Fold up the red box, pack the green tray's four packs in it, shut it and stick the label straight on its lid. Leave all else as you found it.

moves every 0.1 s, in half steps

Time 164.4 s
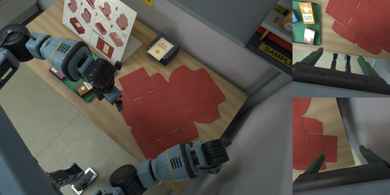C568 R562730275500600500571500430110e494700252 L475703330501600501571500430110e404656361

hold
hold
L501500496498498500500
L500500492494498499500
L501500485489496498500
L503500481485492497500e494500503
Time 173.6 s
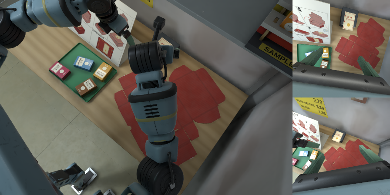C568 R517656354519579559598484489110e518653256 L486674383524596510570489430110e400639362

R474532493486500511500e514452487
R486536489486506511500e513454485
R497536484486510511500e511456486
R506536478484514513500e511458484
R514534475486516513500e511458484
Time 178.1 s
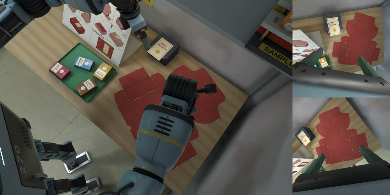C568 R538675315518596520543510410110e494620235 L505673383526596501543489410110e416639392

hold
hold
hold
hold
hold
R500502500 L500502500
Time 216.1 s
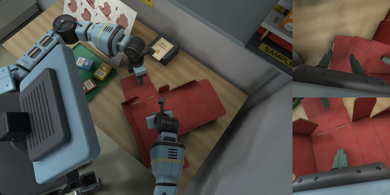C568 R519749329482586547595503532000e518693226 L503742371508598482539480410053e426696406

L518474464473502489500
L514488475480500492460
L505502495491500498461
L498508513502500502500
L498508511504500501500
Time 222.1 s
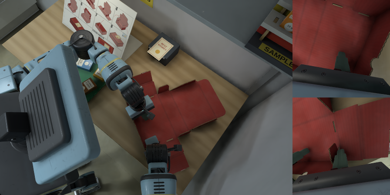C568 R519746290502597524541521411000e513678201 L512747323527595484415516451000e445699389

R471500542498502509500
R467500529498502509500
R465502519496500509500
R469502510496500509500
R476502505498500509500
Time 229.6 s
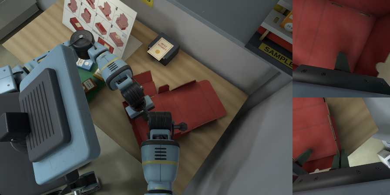C568 R523725290505599486538485409002e511663221 L512746323527595483414516451000e445698389

R515496471520500506533
R528494442535500514500
R532484431531500512500e491522390
R530474454517500505504e487506433
R543478500509500494500e496496491
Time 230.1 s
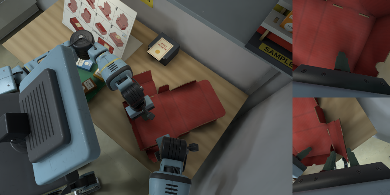C568 R528722279499600506538506408036e510667200 L512747323527595484415516451000e445699389

R563492541505500485500e507496535
R577506563504502479500
R584514567503502475500
R586518567503502475500
R586520569505500475500e509506570
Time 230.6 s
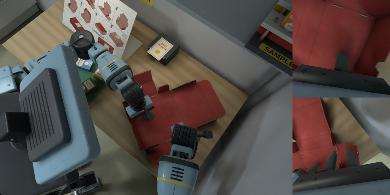C568 R548722293517598511538504408030e513668214 L512747323527595483414516451000e445699389

R586522569505500475500
R584526567505502475500
R579538564503502483500
R577548561
R565558553
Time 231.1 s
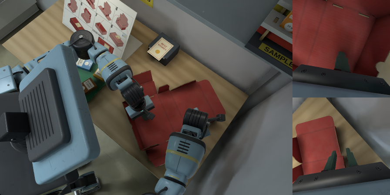C568 R568729309532594514538500408030e514676236 L512747323527595484414516451000e445699389

R551566541
R531572525e496544544
R514570510e499528516
R505546503e500518502
hold
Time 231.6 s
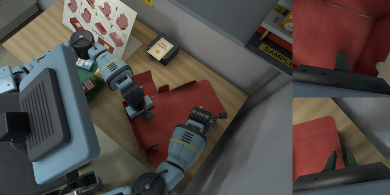C568 R576746316533593514538500408030e514686246 L512747323527595483414516451000e445699389

hold
hold
R502502500500500500500
R502502500500500500470
hold
hold
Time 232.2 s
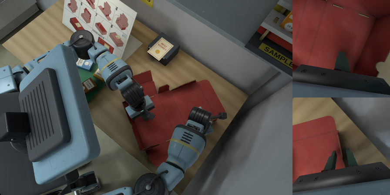C568 R576746316533593514538500408030e514686246 L512747323527595483414516451000e445699389

hold
hold
hold
hold
hold
hold
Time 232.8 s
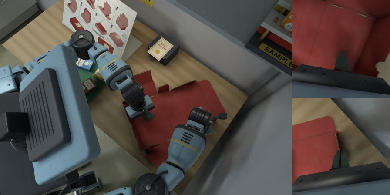C568 R577746316533593514538500407002e514686246 L512747323527595484414516451000e445699389

R496488503502500498500
R494472501503500493500
R485456497504500491500
R478446494506498491500
R468438490506498489500
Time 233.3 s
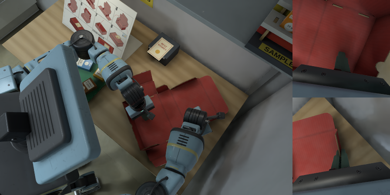C568 R574738315541590517538500407003e515680238 L512747323527595483414515451000e445699389

R459434487508500486500e494442446
R448436482508500486500
R441440479508500486500
R434450476508500486500
R428460473507500484500
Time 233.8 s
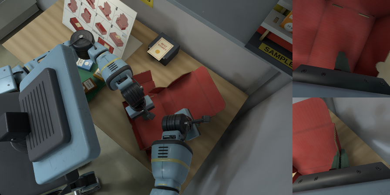C568 R561723310555580523538500408003e512666223 L512747323527595484414515451000e445699389

R425472472508500486500
R425482472507500484500e493492454
R430492475511500473500e498504460
R439502477515500462500
R452506483518498456500
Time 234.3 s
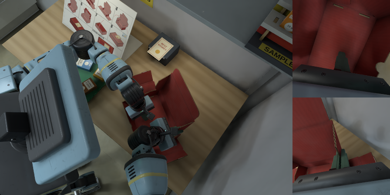C568 R543718302574560530537500407003e511665211 L512747323527595483414515451000e445698389

R465508488520498453500
R481506496513498471500
hold
hold
hold
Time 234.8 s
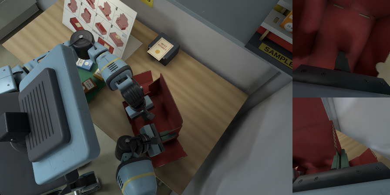C568 R538719300585539535538500408002e513669212 L512747323527595483414515451000e445699389

R501500504502500500500 L497504505
L493488507500496500500
L490476510499478496500
L488466510500460488500
R500500498 L484468513501450485500
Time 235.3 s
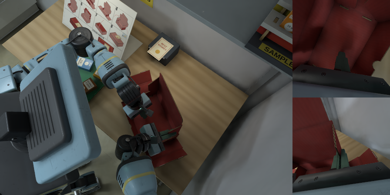C568 R538719301585539535538500408002e513669213 L510743325532594488424518438000e443696391

L485470515501446484500e490472510
L487472517499446484500
L487472519497444484534
L488474521493444487500
L490474522488446488500
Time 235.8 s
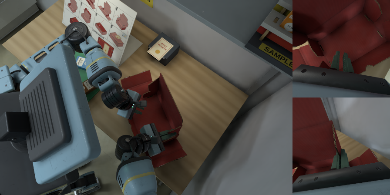C568 R538719301585539535538500408002e513669212 L506735330547588506467524409019e441691393

L493474526485446487500
L493476528485446487500e492494510
Re498494500 L493478530483448487500e491492508
L497482535483448487500e490500510
L504492552483452485500e478510523
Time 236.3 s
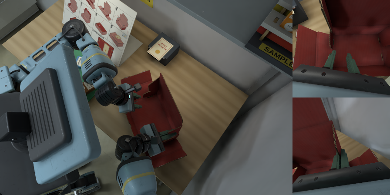C568 R538719300585539535538500408002e512668213 L504728338552583518518510402034e439690395

L510508563485462485500e468522533
L509506545490478490500e476516523
L503502516e491506508
Le500500500
hold
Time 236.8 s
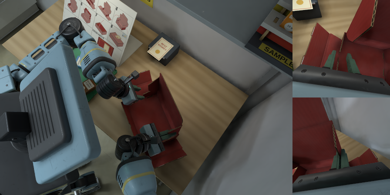C568 R538719300585539535538500408002e513668213 L506729347555581522536500407034e434693399

L500506500502500498492
L505526503504500491500
L507550507505500485500
L510558508506498480500
L509552506507498482500e496530503
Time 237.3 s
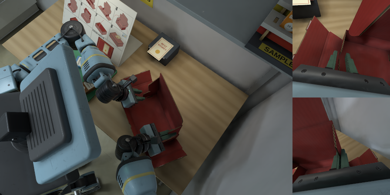C568 R538719301585539535538500408002e513668213 L507738348562574525537500407026e434699400

L507540503504500489500
L505528503501500496490
L509520506
L518520509
L522520510
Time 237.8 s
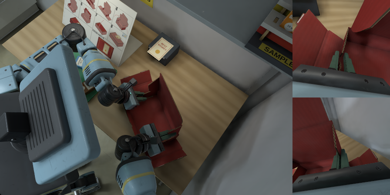C568 R538719300585539535538500407002e513668213 L510743349565571526538500407016e434702400

R500502500 L520520508
R493502497503500493500 L511516506
R487504494506500487500 L505514503
R485504495507500484500
R485504495507500484500
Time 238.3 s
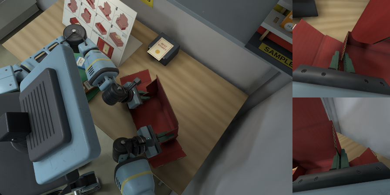C568 R536720299588531536538500407002e513670214 L513744350565571526537500407016e434703400

R489502498
hold
hold
L498510500502500498484
hold
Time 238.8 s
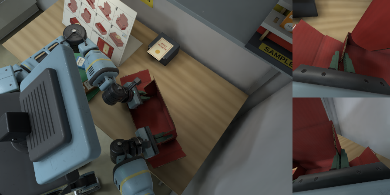C568 R535720299589527536538500407002e514671215 L513745350565572526537500407014e434703400

hold
hold
hold
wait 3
R500500500502500500522
L498514502
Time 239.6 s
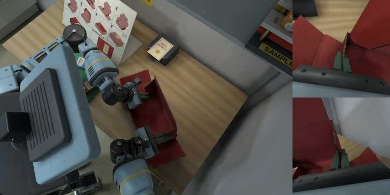C568 R534720299589527537538500408012e514671215 L513745350565572526537500407003e434703400

L498516502
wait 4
R502502502
hold
hold
hold
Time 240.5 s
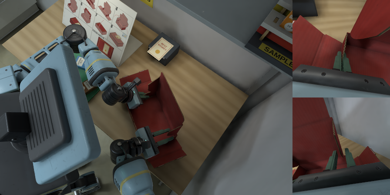C568 R534720299589527537538501408024e514672215 L513745350565571526537500407003e434703400

R486496511e499490516
R471490518499500504516e495482529
R467482500490500524500
R471478475480502547500e486474446
R477478455476502557500e485488423
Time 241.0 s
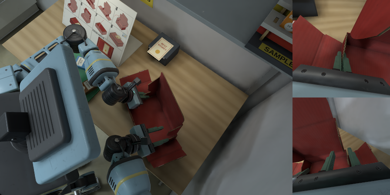C568 R527716297581549532537500407040e512667213 L513745350565571526537500407003e434703400

R486486450479500559494e483492420
R509498441491496551500e480512404
R530508431506496542500e476538384
R550522419511496537500e468556378
R559528415513496534500e460558387
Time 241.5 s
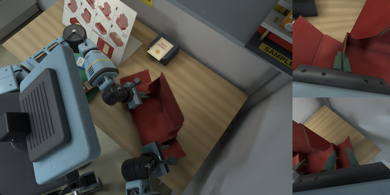C568 R534718278552578534538515409034e506673185 L513745350565571526537500407003e434703400

R558540422514496532500e460558406
R550552433518496529500
R538572452525498524500
R523582469530500517500
R511556486520500508500
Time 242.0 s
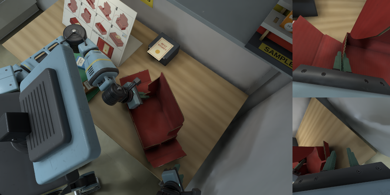C568 R543733265534579551534540415034e496689165 L513745350565571526537500407003e434703400

R504518497
hold
hold
R490504532513500506516
R480506565529498513518
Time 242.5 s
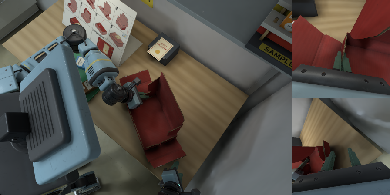C568 R542735269531575559532550419048e495690165 L513745350565571526537500407003e434703400

R477502572533498514500e516504519
R476494566533498514500e513502514
R474492568531500512500e518504517
R476492564526500509500e521504523
R475494562517500505500
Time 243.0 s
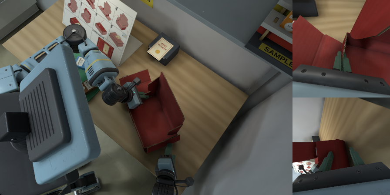C568 R535733287523559577526573437052e500692170 L513745350565571526538500407003e434703400

R478496557509500502497
R481498550500498500500
R482502546491498498496
R479504549478498494500
R480504545471496489500
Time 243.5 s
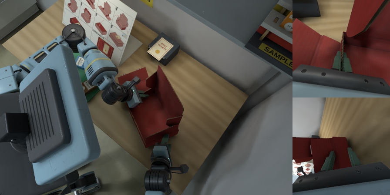C568 R532732295526562574526570433041e506690179 L513744352565571528539500408006e433703400

R482506536478496492500
hold
hold
hold
hold
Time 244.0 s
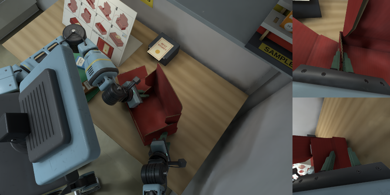C568 R531732297528568568528562427040e508687183 L513744352564571530541501409010e434703400

R502506510500492502500
R512506500502490502500
R522504490504490501500e491498487
R531500480502492502500
R536492456495496497500
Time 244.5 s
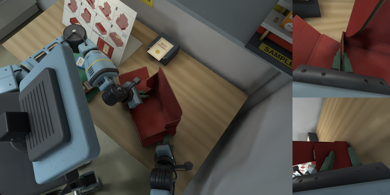C568 R535732294522567571532564430044e506687180 L513745351565571529540501408006e434703399

R537486436486500492496
R533474429480502492500
R530464435476500490488
R525450450473500489500
R516442466475500488500e495460505
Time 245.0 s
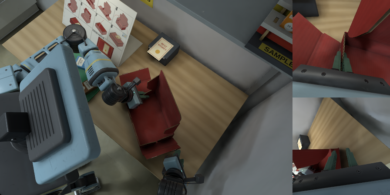C568 R543722278529577557538546420030e501685173 L513745351565571527538500408006e434703400

R507460484484500493500e500472508
Re501492504
hold
hold
R465482519493510485470
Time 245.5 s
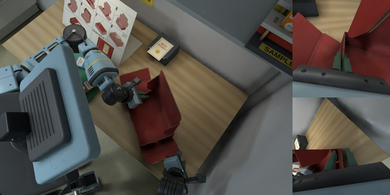C568 R543719276532579553538540417030e501681174 L513745351565571527538500408005e434703400

R426466539486518470500
R414460551485520464500e528454570
R421464556485520464500
R437470565487516466500e534446626
R452472578487512466500e531452641
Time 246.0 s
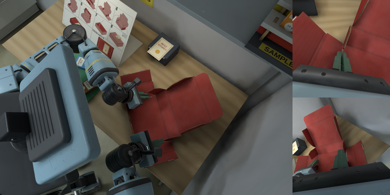C568 R523708292564568535533516407000e508668194 L513745350565572526537500407005e434703400

R466480590488506470500
R482482597489504474500
R509486590490502478500
R537492574493500483500
R567498554496500491500e499504539
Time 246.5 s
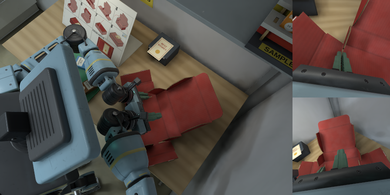C568 R524705315578556527532501405000e510661228 L513745350565572526537500407005e434703400

R587504538e505512513
R592508531e509520504
R586512526e509522504
R571518519
R554524514
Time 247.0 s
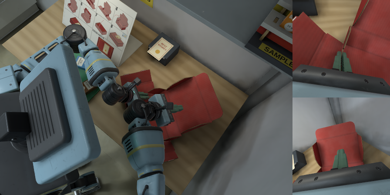C568 R545708322579556527532500405000e512666231 L513745350565572526537500407005e434703400

R545526512
R532524508
R481508487
R428488465500500500500e494476477
R402476454e488464472
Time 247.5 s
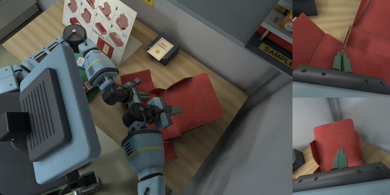C568 R543710320579555527533501405000e513667230 L513745350565572526537500407005e434703400

R399478450e487466476
R412484446500500502500e490474471
R429490436499500506534e494482456
R456502421502500522500e499500419
R486514405505498538500e497522380
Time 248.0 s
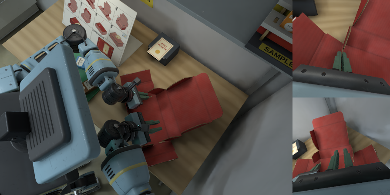C568 R522707301572563529533505406023e511662217 L513745350565572525537500407004e434703400

R513522398506498544500
R529532399506496542500
R543540404506496533500
R552548411507496527500
R554556420509496525500e459558402
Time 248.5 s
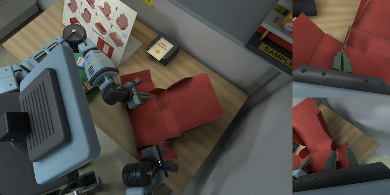C568 R532717276548580536532522408034e505678181 L513745350565572525537500407004e434703400

R548564432511496524500e458550418
R536578452522496520500
R523588471529498515500
R510558486522500508500
R502524500
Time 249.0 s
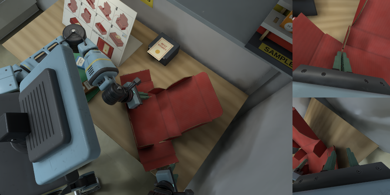C568 R538733265536578552529543415034e495691164 L513745350565572525536500407004e434703400

hold
hold
R496498503496500501500 L500510500504498497526
R486470492485506497500
R477440488474510493496
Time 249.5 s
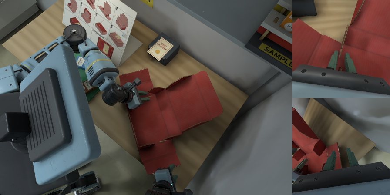C568 R537729264538581545528537411034e495691164 L513745350565572526536500407029e434703400

R493426516473508489500e534446550
R514432550475504488500e552438582
R528444574475502488500 L499508504
R531458586478502490500 L499504506502500498500
R532478592480502492500 L498504509502506498500
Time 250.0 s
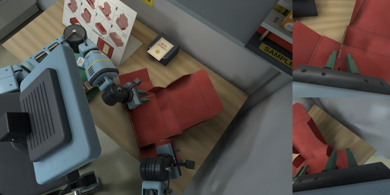C568 R542715280547584526527514405030e507676186 L513745350565571526536501407030e434703400

R531494596484500493500 L496504509500512498500
R531506598487500494500e526476615 L496506509500514498500
R532514594487500496500e518482615 L495506507500512498500
R535522579491500496500 L497508507500508498500
R540532558493500497500 L501510504
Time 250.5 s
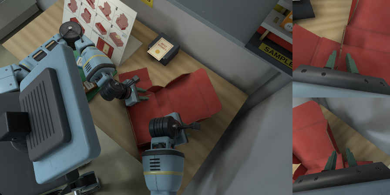C568 R551718304551585515527501404030e514672216 L512745352568571519527500404030e430703403

R544542536
R543548520 L500512502
R528532509
hold
R500502500
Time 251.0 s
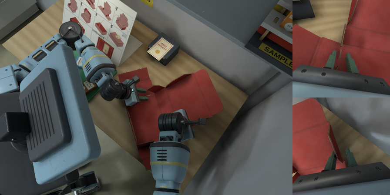C568 R558726308551585515527500404030e516677223 L512745352568571519527500404030e429703403

hold
R502502502500500500470
R510502510500496500500
R515502515500492498500
R502494508501494496500
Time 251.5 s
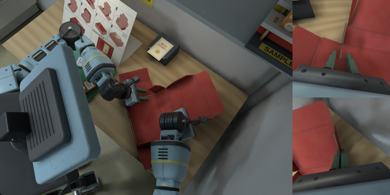C568 R559726310551585517531500405003e516677224 L512745352568571519527500404030e429703403

R485482495502498491500e497486482
R467474488506500487500e494478471
R457474486505500485500e494480469
R446478484505500485500e493480473
R438482485506500487500
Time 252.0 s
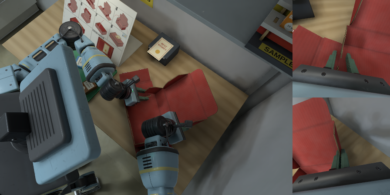C568 R549720305563575520531500405003e515673218 L512745352568571519527500404030e429703403

R438488485505500485500
R440494485507500484500
R444502486510498480500
R449506489510498476500
R458508492511500471500e502502510
